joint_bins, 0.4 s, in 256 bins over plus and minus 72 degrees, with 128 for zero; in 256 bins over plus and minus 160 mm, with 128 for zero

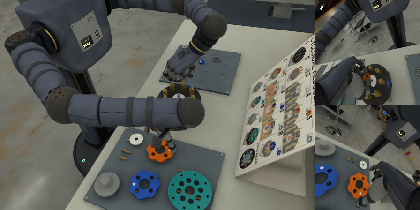R joints 90 25 -92 53 116 -116 -136, 555 -218 67, 0 0 -100, -98 20 0, 68, tips 16 -10 123, 15 104 124, 6 43 74, -10 40 66, -22 39 59. L joints 87 12 -75 64 119 -99 -82, 515 -5 131, 0 0 -100, 76 65 -1, 10, tips 18 -29 106, 18 -63 108, 6 -45 64, -10 -43 57, -22 -41 52. Torso joints 644. Base. Camera 830 -571 707, -41 55 -73, 85 51 -9

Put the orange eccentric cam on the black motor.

129 125 118 127 128 130 115 181 128 128 128 128 128 128 128 128 128 128 128 128 128 128 128 125 116 126 112 124 123 110 0 128 127 128 129 130 128 128 128 129 128 128 129 128 128 129 127 128 128 128
